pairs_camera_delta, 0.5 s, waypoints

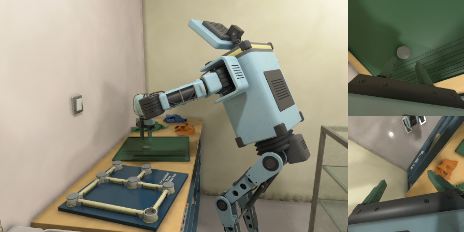R 363 -170 1751, 2 97 23, -82 15 -55, 110. L -162 133 1444, 2 98 22, 75 13 -65, 52. Base. Camera 1249, -2 -97 -23

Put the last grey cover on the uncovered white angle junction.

R: position x=+0 y=+0 z=+0 | L: position x=-4 y=+14 z=+16 rotation rx=+0.2 ry=-0.2 rz=+0.4 | base forward=+0 left=+1 turn_left=+0.0
